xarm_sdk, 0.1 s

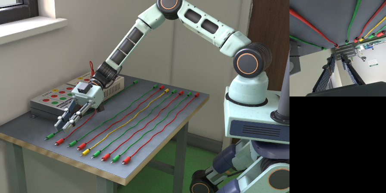R 635 240 54, 27 88 -39, -95 30 1, 22. Base. Camera 200 1249 640, 15 -90 -40, -98 -18 3
arm.set_servo_cartesian([635.3, 239.9, 54.1, 178.4, 67.1, -109.0])
arm.set_gripper_position(133)
base.move(0.0, 0.0, 0.0)

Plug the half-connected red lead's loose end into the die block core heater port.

arm.set_servo_cartesian([636.0, 252.1, 37.1, 178.5, 67.1, -108.9])
arm.set_gripper_position(115)
